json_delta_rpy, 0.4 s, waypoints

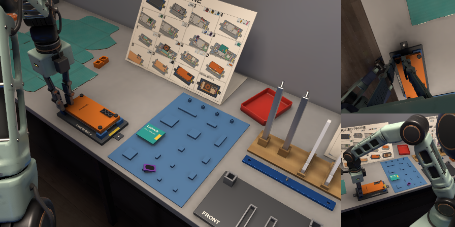R 461 249 59, 0 0 -100, 96 -29 0, 21. Base. Camera -87 -291 671, 68 25 -68, 36 -93 1

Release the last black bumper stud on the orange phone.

{"arm": {"position": {"x": 0.2, "y": 0.0, "z": -0.1}, "grip": 0.00}, "base": {"forward": 0.0, "left": 0.1, "turn_left": 0.0}}
